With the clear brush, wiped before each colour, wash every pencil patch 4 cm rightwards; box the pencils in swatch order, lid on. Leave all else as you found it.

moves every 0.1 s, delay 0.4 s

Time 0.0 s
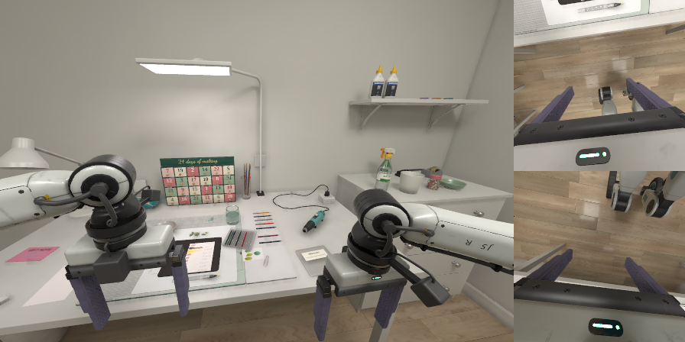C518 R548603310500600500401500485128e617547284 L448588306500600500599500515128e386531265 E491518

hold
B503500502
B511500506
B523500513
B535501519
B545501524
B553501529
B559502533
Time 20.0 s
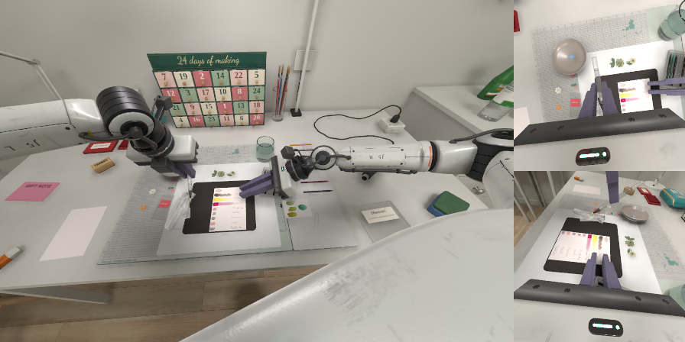C549 R487616329417556498497500600014e609553305 L447599333498594534600499506012e395524261 E478549

hold
L498512501
L497522501
L503518500
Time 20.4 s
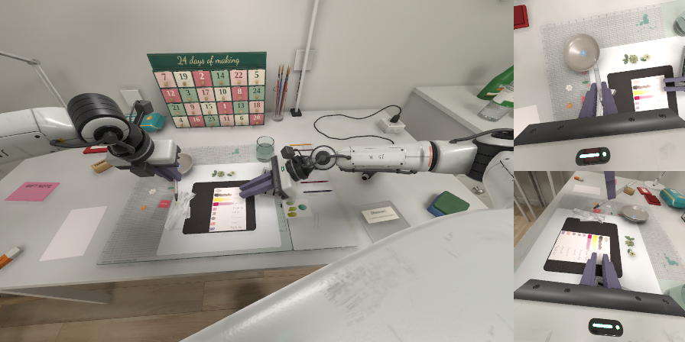C549 R487616329417556498497500600014e609553304 L439600331498594534600500506012e389526255 E478549

L512506500
L518500500
L517500500
L503500500
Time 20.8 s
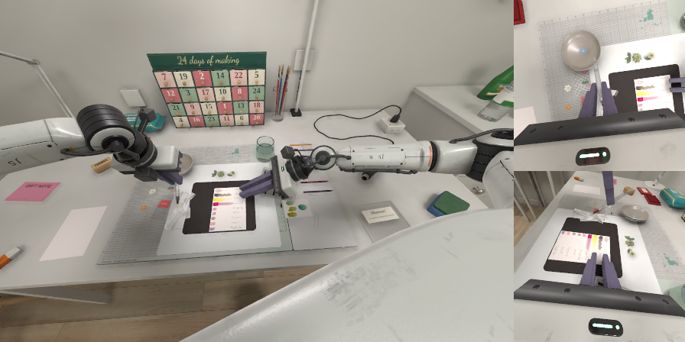C549 R487616329417556498497500600014e609553305 L438606332498594534600500506012e389528255 E478549

L487500500
L479500500
L482500500
L497500500
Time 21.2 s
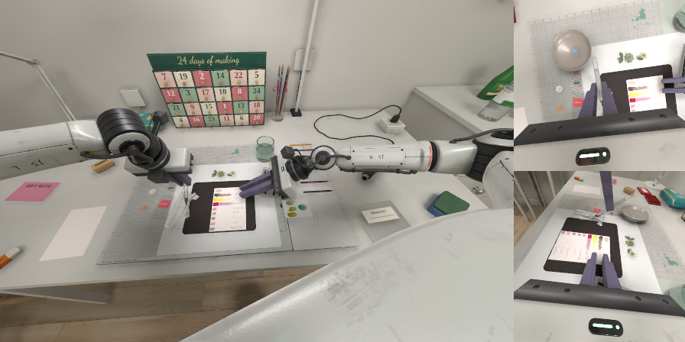C549 R487616329417556498497500600014e609553305 L445606332498594534600500506012e392529258 E478549

L512500500
L520500500
L518500500
L504500500
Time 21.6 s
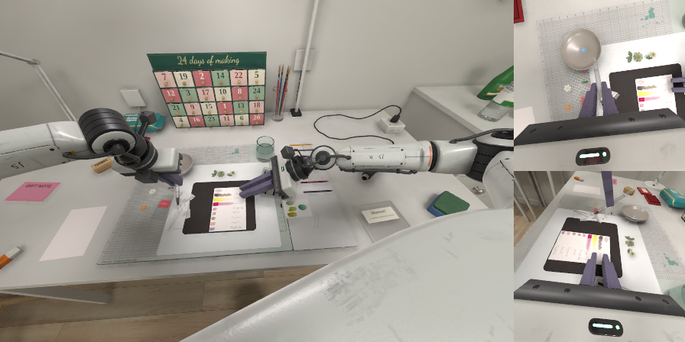C549 R487616329417556498497500600014e609553305 L438606331498594534600500506012e388529255 E478549

L488500500
L479501501
L481501501e492497491
L497500500
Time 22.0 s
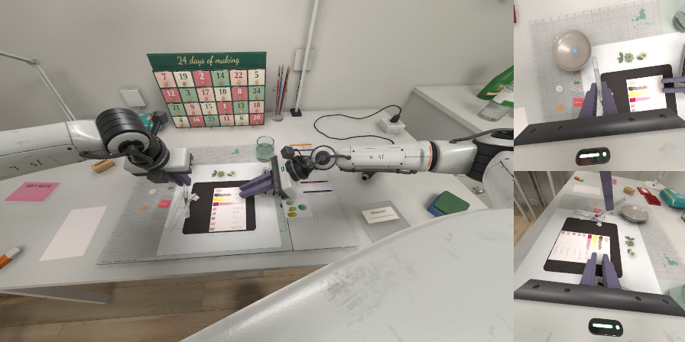C549 R487616329417556498497500600014e609553305 L445606331498594534600500506012e391529258 E478549

L513499500
L521500500
L519498500
L511488500
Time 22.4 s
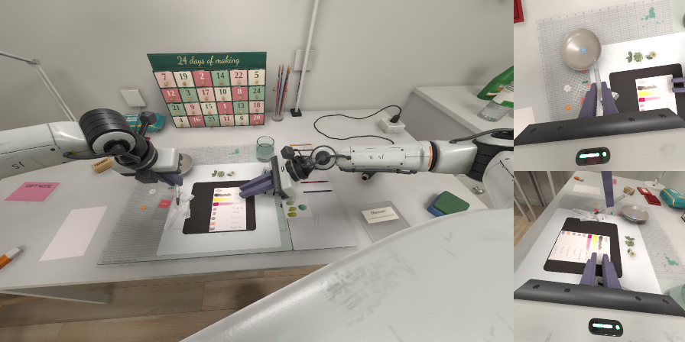C549 R487616329417556498497500600014e609553305 L438607332498594534600500506012e389529255 E478549

L506479500
L518484499
L536496499
L545507499
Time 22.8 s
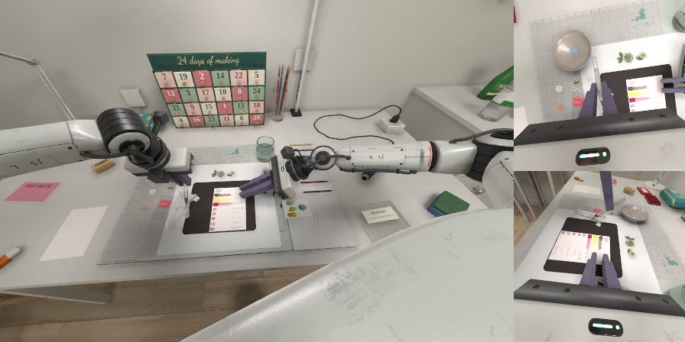C549 R487616329417556498497500600014e609553305 L445606331498594534600500506012e392528258 E478549

L542513500
L526510500
hold
L500501500
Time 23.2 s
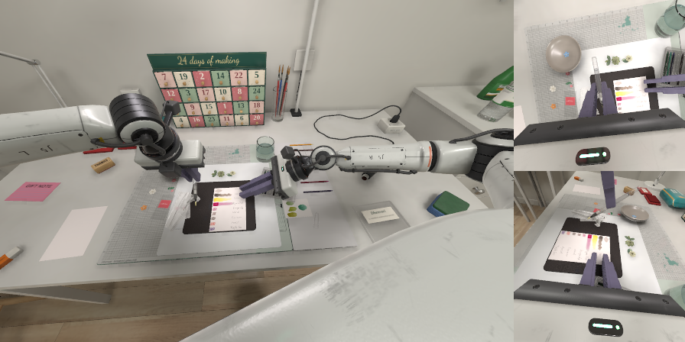C549 R487616329417556498497500600014e609554305 L456601331498594534600500506012e396525262 E478549

hold
hold
hold
L500504500
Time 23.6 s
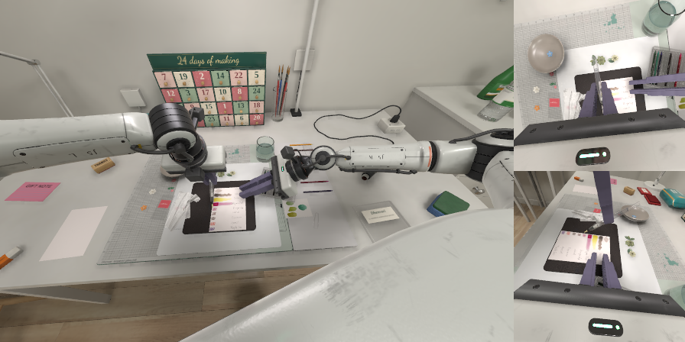C549 R487616329417556498497500600014e609554305 L465604331498594534600500506012e404527268 E478549

L502507501
L508505502
L511501502
L500500502
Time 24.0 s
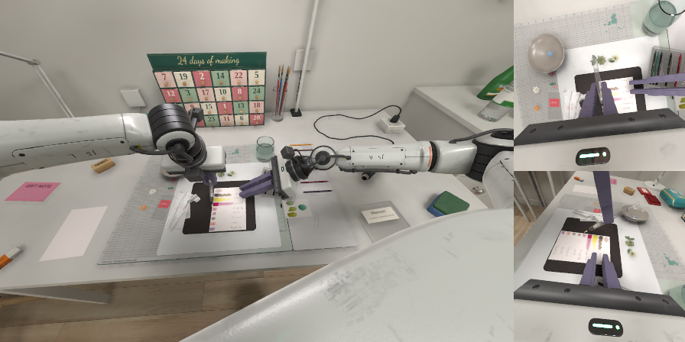C549 R487616329417556498497500600014e609554305 L465604331498594534600500506012e404527268 E478549

L488500502
L496500502
L514500501
L524500501
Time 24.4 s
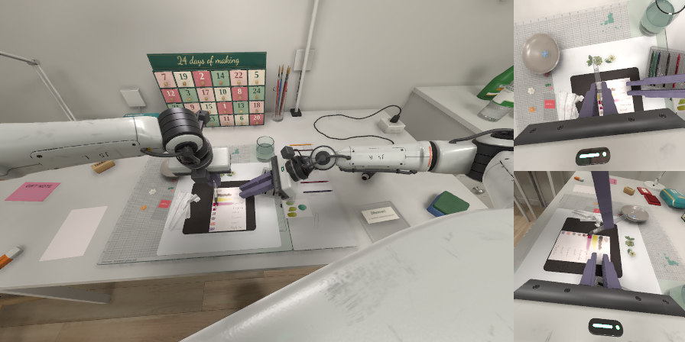C549 R487616329417556498497500600014e609554305 L468606331498594534600500506012e406528270 E478549

L525500501
L524500502
L522500502
L512496500
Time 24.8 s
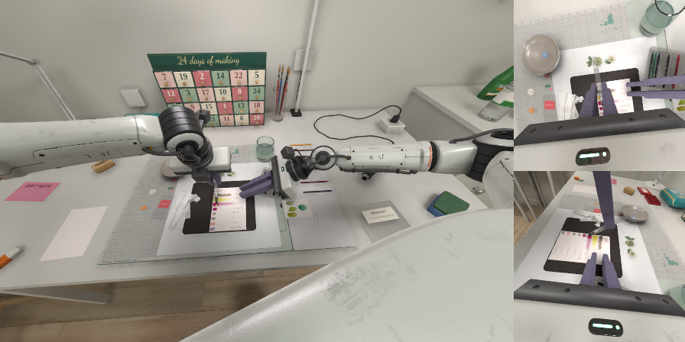C549 R487616329417556498497500600014e609553305 L469606332498594534600500506012e407528270 E478549

L500493498
L481494497
L467497497
L466501497
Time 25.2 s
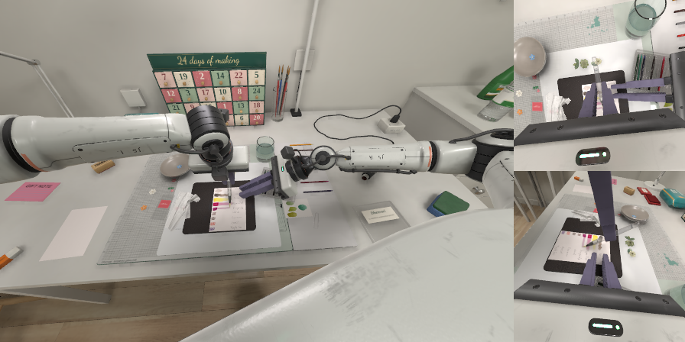C549 R487616329417556498497500600014e609553305 L479606333498594534600500506012e415528274 E478549

L474504497
L487506499
L499506500
L509504501
